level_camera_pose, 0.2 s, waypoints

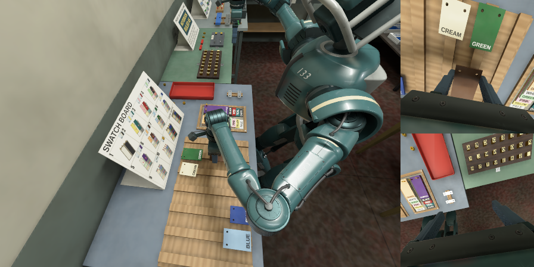R 149 427 950, 0 100 1, 13 -1 99, 110. L 29 645 391, 1 100 0, 13 0 99, 57. Base. Camera 1515, -4 79 61, 100 5 0
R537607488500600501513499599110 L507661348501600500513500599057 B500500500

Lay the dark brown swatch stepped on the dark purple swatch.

R537607488500600500513500599110 L507661361500600500513500599046
